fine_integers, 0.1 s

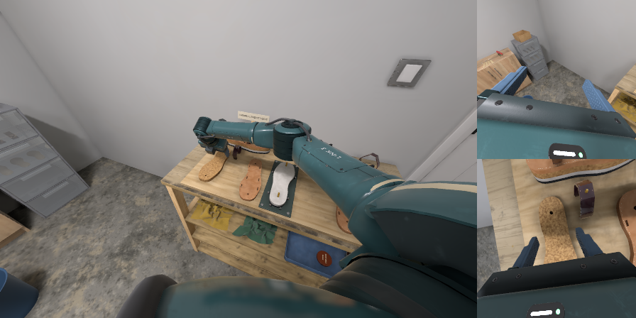R 676 -210 872, 36 -33 -87, -71 -70 -3, 73. L 400 417 1234, 95 11 -29, -1 -92 -39, 110. Base. Head -26 40. Camera 106 -36 1325, 69 -33 -64, -43 -90 0
67625,-21043,87242,26585,-11227,7137,7250,39973,41706,123401,-22754,3478,-16426,11000,0,0,0,-4465,6965

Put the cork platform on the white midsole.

67796,-20953,86567,26411,-11391,7157,7250,39959,41669,123427,-22748,3487,-16436,11000,3,4,4,-4457,6965
